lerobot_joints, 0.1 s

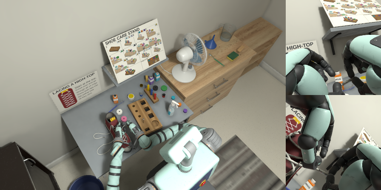R joints 45 18 -64 106 -17 -101 108, 538 7 145, 80 -5 -59, 60 1 80, 0, tips 15 31 91, 16 43 92, 6 38 55. L joints 26 29 -28 113 31 -33 55, 538 38 149, 35 -72 -60, -82 8 -57, 6, tips 15 -26 90, 15 -53 92, 5 -37 62. Torso joints 233. Base. Camera -18 365 1505, 42 -36 -83, -62 -78 3
{"right_j1.pos": 45.5, "right_j2.pos": 17.8, "right_j3.pos": -63.5, "right_j4.pos": 105.8, "right_j5.pos": -17.5, "right_j6.pos": -100.8, "right_j7.pos": 107.9, "right_grip.pos": 0, "right_thumb_x.pos": 15.1, "right_thumb_y.pos": 31.2, "right_thumb_z.pos": 90.6, "right_index_x.pos": 16.1, "right_index_y.pos": 43.0, "right_index_z.pos": 91.7, "right_middle_x.pos": 5.5, "right_middle_y.pos": 37.8, "right_middle_z.pos": 54.5, "left_j1.pos": 25.6, "left_j2.pos": 29.4, "left_j3.pos": -28.1, "left_j4.pos": 113.2, "left_j5.pos": 31.2, "left_j6.pos": -32.5, "left_j7.pos": 54.9, "left_grip.pos": 8, "left_thumb_x.pos": 14.5, "left_thumb_y.pos": -25.7, "left_thumb_z.pos": 90.1, "left_index_x.pos": 14.9, "left_index_y.pos": -52.7, "left_index_z.pos": 91.6, "left_middle_x.pos": 4.9, "left_middle_y.pos": -36.8, "left_middle_z.pos": 62.1, "t1.pos": 233.5, "forward.pos": 0.0, "left.pos": 0.0, "turn_left.pos": 0.0}

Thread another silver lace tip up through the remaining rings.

{"right_j1.pos": 45.6, "right_j2.pos": 17.7, "right_j3.pos": -63.5, "right_j4.pos": 105.8, "right_j5.pos": -17.4, "right_j6.pos": -100.8, "right_j7.pos": 107.8, "right_grip.pos": 0, "right_thumb_x.pos": 15.8, "right_thumb_y.pos": 35.2, "right_thumb_z.pos": 88.6, "right_index_x.pos": 16.7, "right_index_y.pos": 39.5, "right_index_z.pos": 89.6, "right_middle_x.pos": 5.5, "right_middle_y.pos": 37.3, "right_middle_z.pos": 54.8, "left_j1.pos": 26.2, "left_j2.pos": 28.7, "left_j3.pos": -29.2, "left_j4.pos": 111.4, "left_j5.pos": 31.2, "left_j6.pos": -30.6, "left_j7.pos": 54.0, "left_grip.pos": 8, "left_thumb_x.pos": 14.5, "left_thumb_y.pos": -25.6, "left_thumb_z.pos": 90.1, "left_index_x.pos": 14.9, "left_index_y.pos": -52.0, "left_index_z.pos": 91.6, "left_middle_x.pos": 4.8, "left_middle_y.pos": -37.0, "left_middle_z.pos": 61.8, "t1.pos": 233.5, "forward.pos": 0.0, "left.pos": 0.0, "turn_left.pos": 0.0}
